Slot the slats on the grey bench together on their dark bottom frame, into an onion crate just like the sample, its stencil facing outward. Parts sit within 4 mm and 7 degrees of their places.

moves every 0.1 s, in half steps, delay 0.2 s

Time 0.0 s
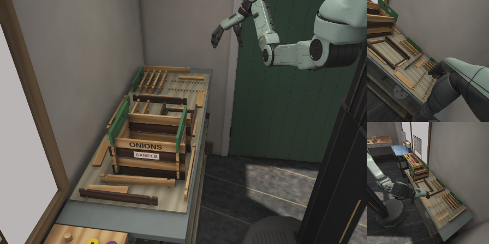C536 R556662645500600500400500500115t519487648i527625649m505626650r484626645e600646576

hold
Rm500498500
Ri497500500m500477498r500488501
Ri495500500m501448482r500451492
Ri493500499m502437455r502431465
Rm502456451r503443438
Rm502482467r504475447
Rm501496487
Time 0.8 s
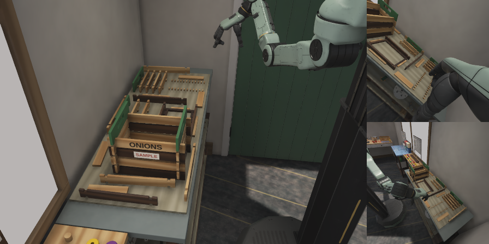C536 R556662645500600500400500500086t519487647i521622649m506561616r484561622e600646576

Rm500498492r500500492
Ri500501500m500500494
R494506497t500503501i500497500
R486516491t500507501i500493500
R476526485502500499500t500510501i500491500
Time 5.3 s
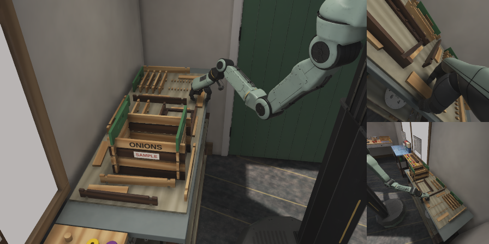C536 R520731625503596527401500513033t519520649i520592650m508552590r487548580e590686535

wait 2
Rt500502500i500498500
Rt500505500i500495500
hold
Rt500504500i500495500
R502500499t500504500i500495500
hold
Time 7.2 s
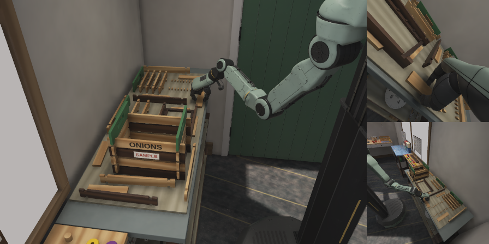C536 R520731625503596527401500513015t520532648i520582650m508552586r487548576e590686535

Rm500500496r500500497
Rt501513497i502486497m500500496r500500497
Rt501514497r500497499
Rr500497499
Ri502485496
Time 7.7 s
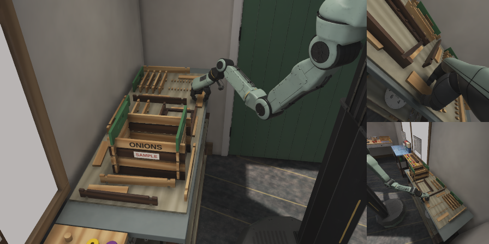C536 R520731624504596527401500513016t520532648i520582650m508552580r487548572e590687535

hold
hold
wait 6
R500494500e500492500
R500482500e500480500
R500466500e500468500
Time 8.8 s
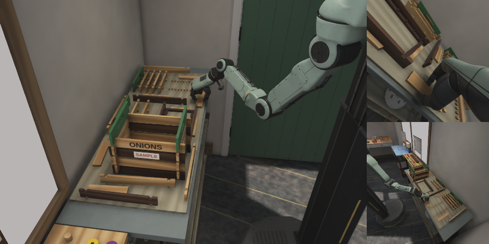C536 R521731624504596527401500513016t520532649i520581650m508552580r487546571e590686535

R500456500e500460500
R500448500e498458501
R500450500e498458501
R500456500e500460500
R500458500e500460500
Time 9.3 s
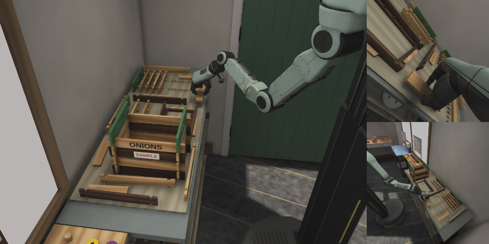C536 R521719625504596527401500513016t520532649i520581650m508552580r487546571e590676535

R500458500e500460500
R500462500e500460500
R500462500e500460500
R500460500e500460500
R500460500e500460500
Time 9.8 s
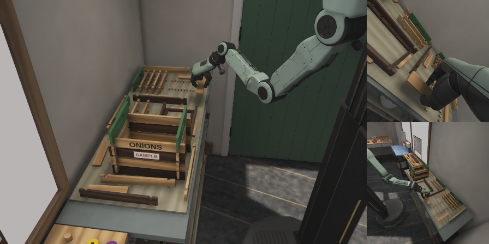C536 R521708625504596527401500513016t520532649i520581650m508552580r487546571e590664535

R500460500e500460500
R500460500e500460500
R500460500e500460500
R500460500e500460500
R499466498e501462497
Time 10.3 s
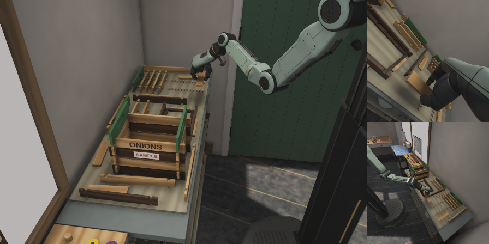C536 R521697625504596527401500513016t520532649i520581650m508552580r487546571e590653535

R499476498e501464497
R500488500
hold
R500500500
hold
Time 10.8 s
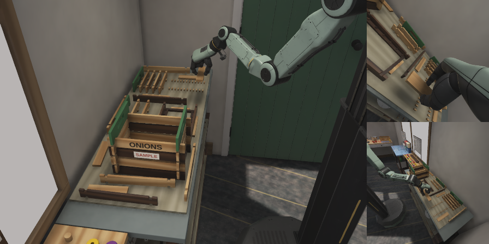C536 R521692625504596527401500513016t520532649i520581650m508552580r487546571e590646535

hold
R493504479500496500500
R485512458500490500500
R477520440500478500500
R473522428499464498500
R469524421499454498500
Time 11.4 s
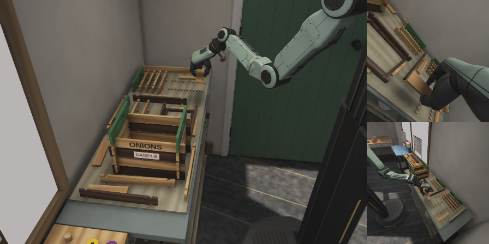C536 R518693619502596527400500508016t520532649i520581650m508552580r487546571e590649531

R468526419497448499500
R470528418496446497500
R469528417496446497500
R467528416496446500500
R467526416496444500500
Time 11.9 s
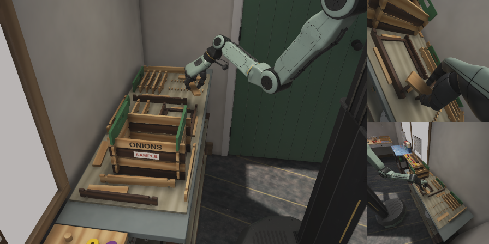C536 R510701597492596525407502463016t520532649i520581650m508552580r487546571e588650527

R468526418496444497500
R468526418496446497500
R468526418496446497500
R466526419496446497500
R466526419496446500500
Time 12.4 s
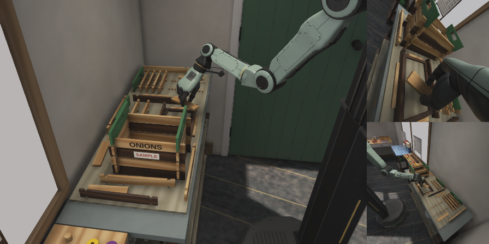C536 R500708573483597516438502421016t520532649i520581650m508552580r487546571e580648526

R468524422496450500500
R471522429496458497500
R473520437499468498500
R480516450497480499500
R487510462498492501500
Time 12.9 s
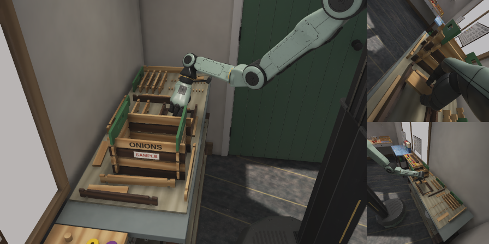C536 R491716551479598505480501402016t520532649i520581650m508552580r487546571e568642525

R494504480500498500500
hold
hold
hold
hold
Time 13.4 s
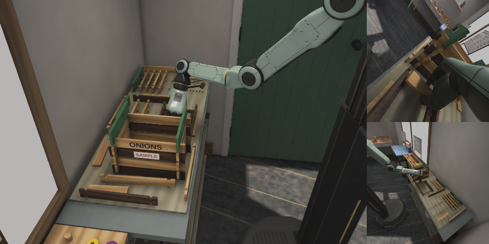C536 R489718545479598503486500401016t520532649i520581650m508552580r487546571e567642524

R501502502501500502500
R503506505
R505508504501502502500
R501510502
R500512500
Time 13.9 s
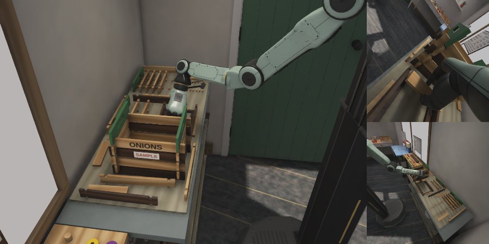C536 R489718545478598504486501401016t520532649i520581650m508552580r487546571e568642524

R498508501
R496506500
R496506500
R496508500
R498508501
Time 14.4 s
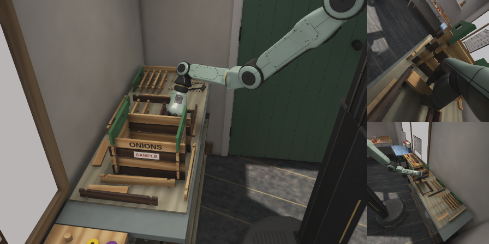C536 R489721546478598504485501401016t520532649i520581650m508552580r487546571e566641524

R500510500501500502500
R502510499502500504500
R502510499501500506500
R504510500501500506500
R504512500501500506500
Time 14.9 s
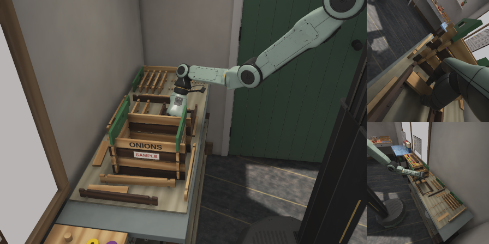C536 R488724546477597505485501401016t520532649i520581650m508552580r487546571e567642524

R502512499501500506500
R502510499
R502510499501500502500
R500508500
R500508500
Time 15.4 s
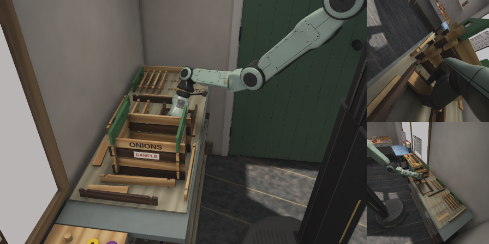C536 R489727546472596505485501401016t520532649i520581650m508552580r487546571e569643524

R500508500
hold
hold
R500506500t501510498i502490498
Rt500503500i500497500
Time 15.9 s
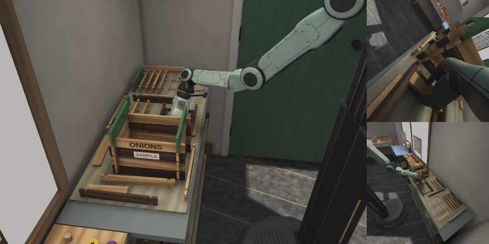C536 R489728546472596506485501401015t519532648i520582650m508552580r487546571e569643524

Rt500499500i499500500
R500502500i500500499
R500500500t500499500
R500496500i500501500
R500492500t501497500i500503500
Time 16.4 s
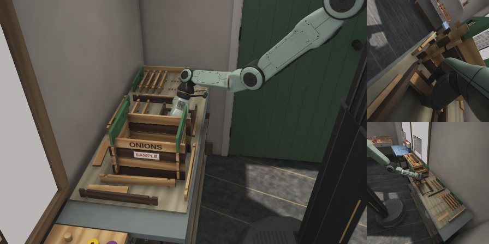C536 R489728546472596505485501401018t518530649i520584650m508552580r487546571e569643524

R500490500t501494499i500505500m500500503r500501503
R502488499t501495500m500500506r500501505
R502484499i499501500m500500507r500501505
R500490500m500501505r500502505
Ri500499500m500501503
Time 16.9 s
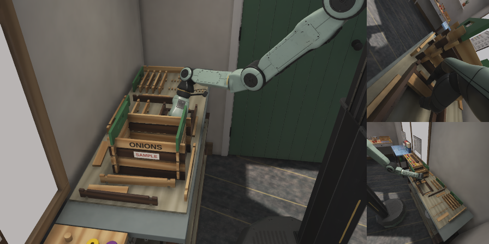C536 R489726546472596505485501401026t519525648i520588650m508552585r487546575e570644523

Rm500501502
hold
R500498500r500500501
R502490499
R502484499
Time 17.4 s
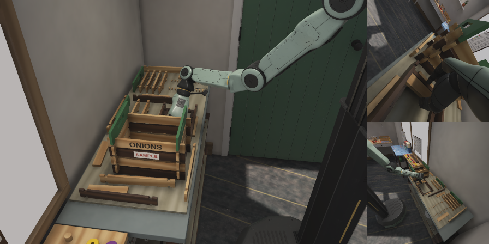C536 R489725546472596505485501401027t519524649i520588650m508553589r487548579e570644523

R500488500m500500501
hold
hold
R498502501488500502500
R499506503477500503500
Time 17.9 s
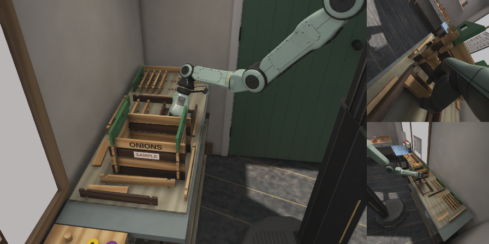C536 R489723546472596505485501401027t519524649i520588650m508553590r487548580e570645522

R500506504479500502500
R500506504483500502500
R501504502484500504500
R502502499490500503500
R502500499
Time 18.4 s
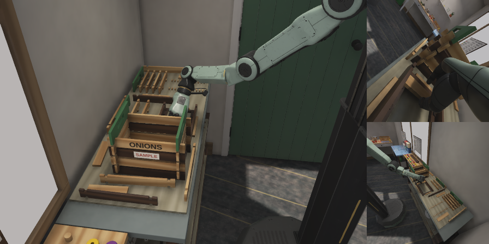C536 R489724546469594488486483403027t519524649i520588650m508553590r487548580e563635533

hold
hold
R498510501
R498518501e460442535
R499512498e470458525
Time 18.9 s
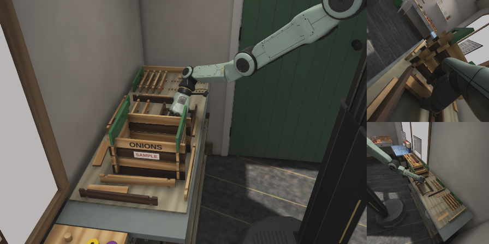C536 R489725545469594487486481403027t520524649i520588650m508553590r487548580e562632535

R499504494e499502498
R502500490e514528484
R502498490500500500500e514526484
R501498493e509516491
R498496501e502504499
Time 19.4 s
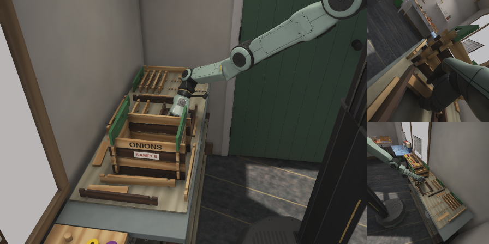C536 R489727544469594486486481403027t519524649i520588650m508553590r487548580e560630535

Re499500503
R501500502
hold
hold
R500484500
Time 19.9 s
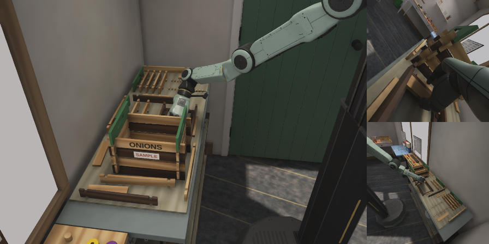C536 R489726544469594486486481403027t520524649i520588650m508553590r487548580e561631535

R498470501
R500460500
R502448499
R502446499
R500456500
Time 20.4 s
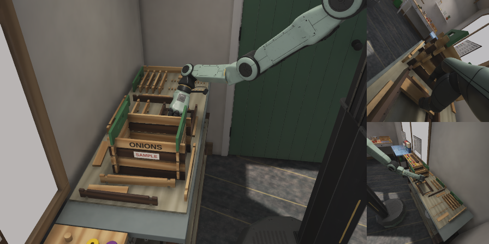C536 R489717544469594487486481403027t520524649i520588650m508553590r487548580e567639530

R499472498
hold
R500498500
hold
R500498500
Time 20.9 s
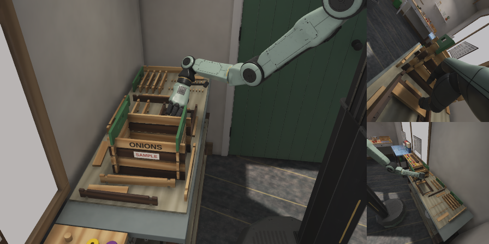C536 R489711544469594486486481403027t520524649i520588650m508553590r487548580e569641528

B503500500
B512500500
B526500500
B538500500
B546500499
B548500499
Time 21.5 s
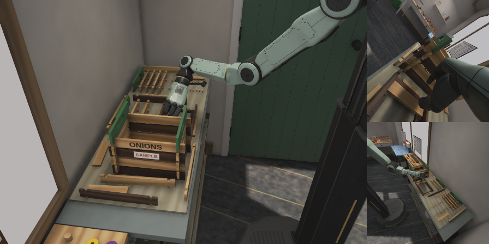C536 R482710544468594486486481403027t520524649i520588650m508553590r487548580e559641528

B546500499
B537500500
B525500500
B512500500
hold
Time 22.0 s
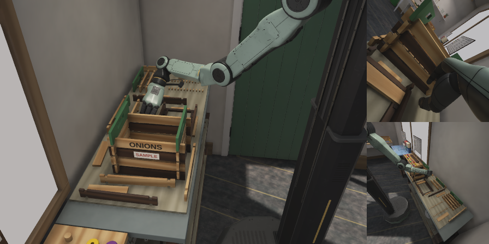C536 R456711544469594486486481403027t520524649i520588650m508553590r487548580e537641528

hold
hold
hold
hold
R497486499497510499500t500503500i500498500
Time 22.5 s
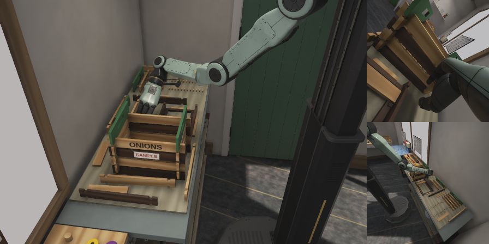C536 R457710545469594486486481403027t520524649i520588650m508553590r487548580e536641528

R500464500496520500500t500507500i500495500
R500448500494528501500t500510500i501492501
R499438498492536502500t500511500i501490501
R496434493491542500500t500501500i500499500
R494432489489546501500t500507498i501493498m500500498r500500499
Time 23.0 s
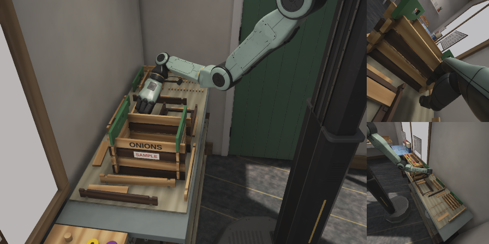C536 R456702545467594488469478407016t520532649i520582650m508553590r487548580e544647523

R495434482489548501500t499501500i500495500m499500500r499500500
R497440470489548501500t500503500i500496500
R499446455490550503500t500499500i499500500m500500501
R498456437490552503500t501508498i501493498m500500498r500500498
R497466422489552501500t500501500i500499500m501500500r501500500
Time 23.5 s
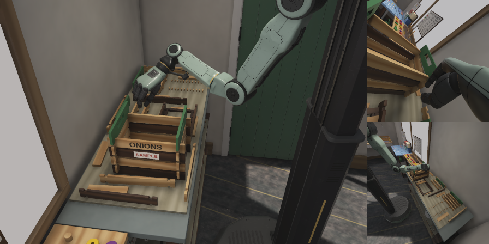C536 R455684540463593496433470432007t519538648i521574650m507553589r486548580e558657509

R497476413489550501500t500502500i500497500m500500499r501500500
R498484411490548503500t500506498i501493498m500500497r500501497
R500490419491544505500t500498501i500502501m500500501r500500501
R499494426493538504500i499505501m500500502
R497498431493536504500
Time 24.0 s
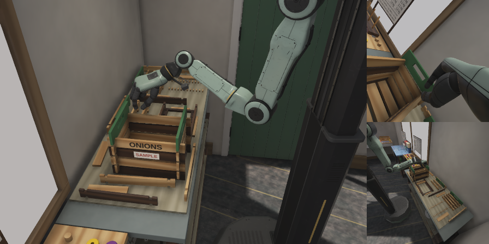C536 R454677518463593505410465473000t520544647i522567648m508553587r487549577e575663490

R497498438493534504500
R497498443493532504500
R496500446492532502500
R493500449492534502500
R493500454493534504500
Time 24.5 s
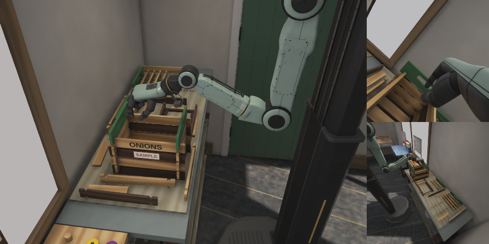C536 R453676501464592511408463507005t520539649i521574650m508553590r487548580e583663486

R493498454493536504500
R492500452490540503500
R491500450490542503500
R491504448490546503500
R492508447488550504500
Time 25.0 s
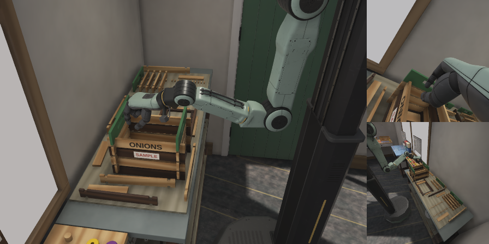C536 R452676488466592517418462542005t520539649i521574650m508553590r487548580e577663484

R493514449488552504500
R494522451488554502500
R495534453488554502500
R497546456488552502500
R502560461488552499500
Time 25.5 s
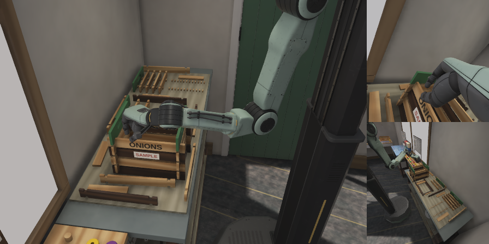C536 R450680474471593522450465579005t520539649i521574650m508553590r487548580e560659474

R505570468488550499500
R507578476489546501500
R508580489491542500500
R508580498491540500500
R506578511491538500500
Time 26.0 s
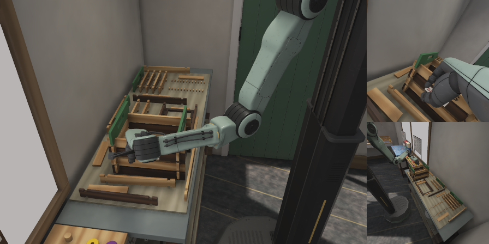C536 R452699465479595525493473596005t520539649i521574650m508553590r487548580e544652463

R504572520491534500500
R502556521493526499500
R500538518496518500500
R500518509496510500500
R502504504
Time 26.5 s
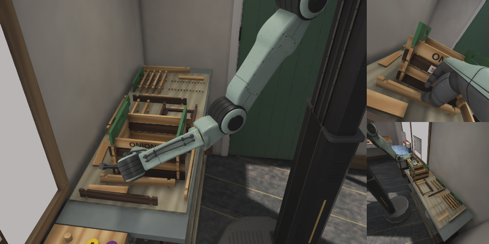C536 R453718469486596525523479595005t520539649i521574650m508553590r487548580e532645461

hold
hold
R500512500
R500522500
R500526500
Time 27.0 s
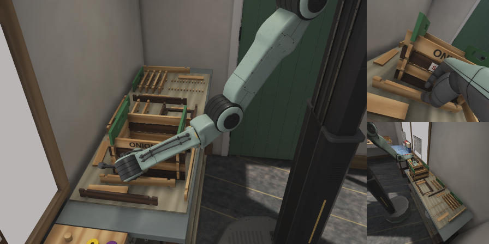C536 R454719470487596524526480595005t520539649i521574650m508553590r487548580e531644461

R500524500
R500520500
R500514500
hold
R500502500
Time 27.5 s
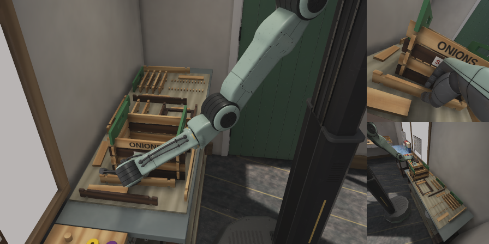C536 R454726470487596524526480595005t520539649i521574650m508553590r487548580e528642459

hold
hold
Rt500503500i500499500
Rt500506500i501496500
hold
Rt500505500i501496500
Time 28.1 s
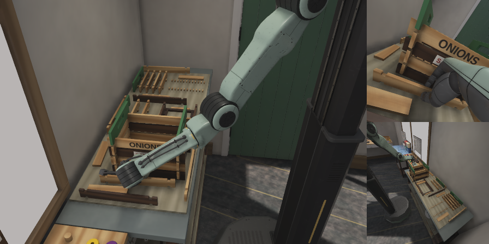C536 R454727470487596523526480595002t520541649i521572650m508553590r487548580e528642459

Rt500501500i500499500
Rt500507498i500494498m500500499r500500498
Rt501513495i502488495m500499496r500500496
Rt502517494i503484494
Rm500500496r500500496
Rm500500496r500500497
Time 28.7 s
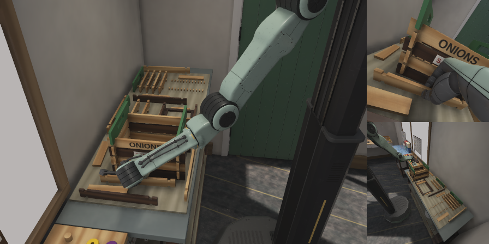C536 R454727470487596523526480595000t520545649i522569649m508552587r487548577e528642459

Rm500500496r500500497
Rm500500496r500500497
hold
Rm500500497r500497499
Rr500497499
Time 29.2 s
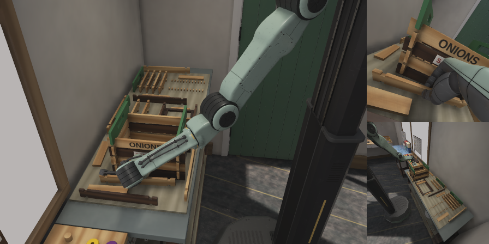C536 R454727470487596523526480595000t520545648i523569649m508552581r487548572e528642459

hold
hold
hold
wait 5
R500482500
R499460498
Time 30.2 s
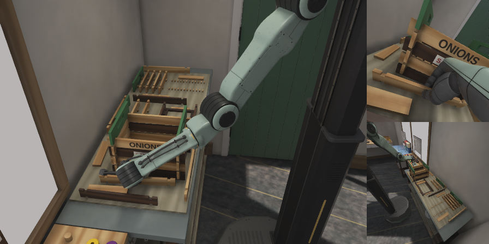C536 R454727470487596523526480595000t520545648i523569649m508552578r487545571e528642459

R493444495
R484432491501498502500
R472418486498490505500
R466410482497482506500
R467410481494476510500
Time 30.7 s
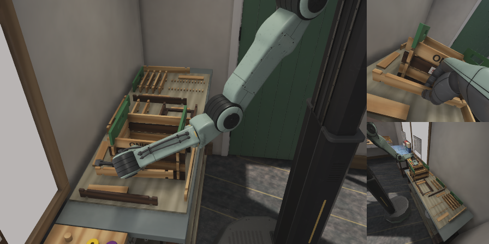C536 R450710467484596522523482596000t520545648i523568649m508552578r487545571e532645461

R470414482494472514500
R468412483492470515500
R465406480492466515500
R464404483493466517500
R467412488494472514500
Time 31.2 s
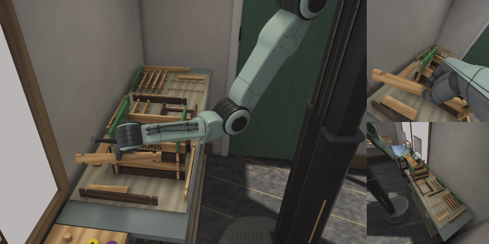C536 R440685462469595509498490599000t520545648i523568649m508552578r487545571e539650464

R473424501496476509500
R481438519499478507500
R490452541503476505500
R502466563505472504500
R512476582505468504500
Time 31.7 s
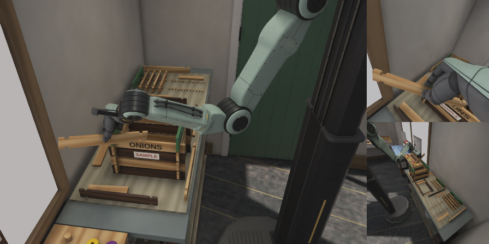C536 R433665464461592498474491596000t520545648i523568649m508552578r487545571e540651468

R520490601506462503500
R523498608508460502500
R524504605508462502500
R524506600508464502500
R524506596507464501500
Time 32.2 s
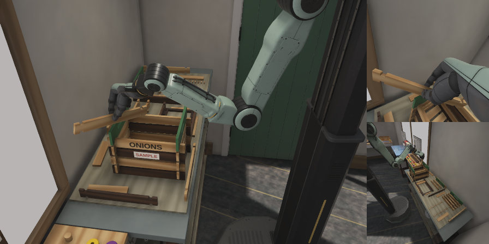C536 R438662490461592489442485580000t520545648i523568649m508552578r487545571e555659483

R523504594506466499500
R521504595506468499500
R520504593506468499500
R521506595508466498500
R523504599508466498500
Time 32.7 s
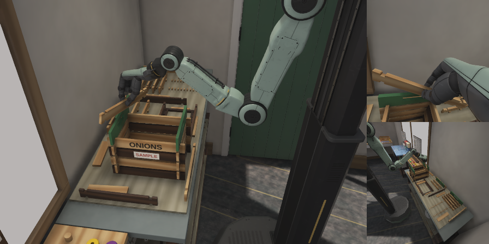C536 R444664516467593482419482556000t520545648i523568649m508552578r487545571e562660492

R523504603505468497500
R525508607505472497500
R525510611505478497500
R524516609504490495500
R525524607504500495500
